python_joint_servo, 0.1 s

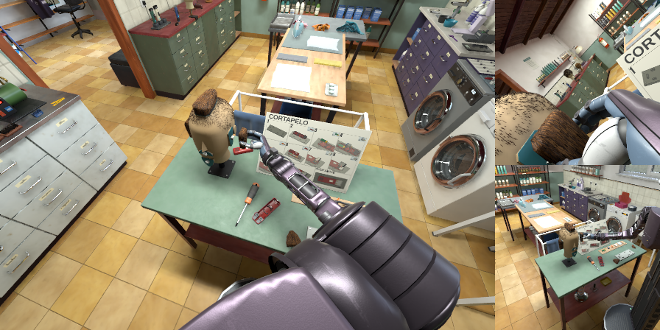R joints -1 34 -3 83 20 9 105, 544 -330 1135, 80 61 1, 61 -80 -2, 34, tips 12 15 104, 20 63 105, 5 61 105, -9 35 47, -18 35 43. Torso joints 938. Base. Head -35 53. Camera 111 -46 1651, 50 -34 -80, -57 -82 0
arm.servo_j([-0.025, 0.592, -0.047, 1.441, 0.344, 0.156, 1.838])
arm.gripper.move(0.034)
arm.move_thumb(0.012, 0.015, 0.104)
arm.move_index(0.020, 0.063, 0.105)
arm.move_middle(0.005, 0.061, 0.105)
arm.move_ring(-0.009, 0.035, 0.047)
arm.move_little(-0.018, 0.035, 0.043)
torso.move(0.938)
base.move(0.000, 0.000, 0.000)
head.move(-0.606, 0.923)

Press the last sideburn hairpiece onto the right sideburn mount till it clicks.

arm.servo_j([0.014, 0.555, -0.060, 1.431, 0.335, 0.130, 1.818])
arm.gripper.move(0.020)
arm.move_thumb(0.015, 0.042, 0.096)
arm.move_index(0.018, 0.048, 0.101)
arm.move_middle(0.005, 0.048, 0.100)
arm.move_little(-0.018, 0.034, 0.044)
